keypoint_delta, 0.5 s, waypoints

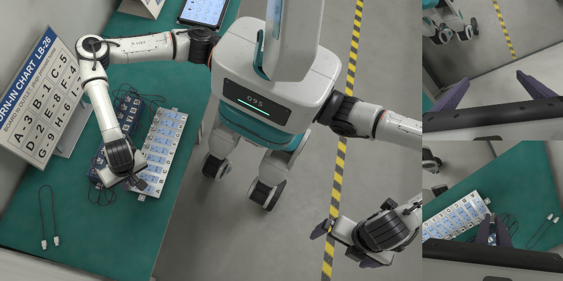R -245 1045 333, -11 99 0, -81 -9 -58, 14. L 351 923 123, 0 100 0, 86 0 -51, 128. Base. Camera 1183, 2 91 42, 100 -2 0

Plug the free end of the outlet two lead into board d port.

R539525575421454599445459614 L500500500 B500500500
